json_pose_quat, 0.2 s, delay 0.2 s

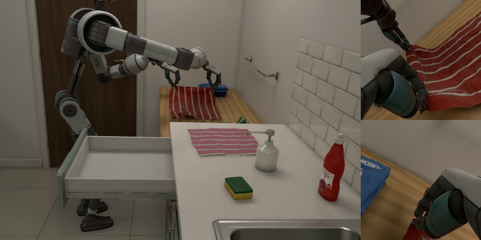R 909 7 926, 4 7 -100, 92 -40 1, 0, tips 22 52 152, 30 69 154, 6 69 153. L 640 124 925, 17 0 -99, -87 46 -15, 0, tips 22 -53 151, 30 -67 153, 6 -67 153. Base. Camera -367 -2105 1503, 41 85 -33, 91 -42 5
{"right": {"position": [0.909, 0.007, 0.926], "rotation": [0.019, -0.835, -0.549, -0.039], "gripper": 0.000, "thumb": [0.022, 0.052, 0.152], "index": [0.030, 0.069, 0.154], "middle": [0.006, 0.069, 0.153]}, "left": {"position": [0.640, 0.124, 0.925], "rotation": [0.074, -0.516, 0.853, -0.043], "gripper": 0.000, "thumb": [0.022, -0.053, 0.151], "index": [0.030, -0.067, 0.153], "middle": [0.006, -0.067, 0.153]}, "base": [0.000, 0.000, 0.000]}

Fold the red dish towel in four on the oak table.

{"right": {"position": [0.889, -0.037, 0.960], "rotation": [0.037, -0.834, -0.548, -0.059], "thumb": [0.022, 0.058, 0.150], "index": [0.029, 0.064, 0.152]}, "left": {"position": [0.621, 0.078, 0.960], "rotation": [0.106, -0.519, 0.847, -0.039], "thumb": [0.023, -0.058, 0.150], "index": [0.029, -0.064, 0.152], "middle": [0.006, -0.065, 0.153]}}
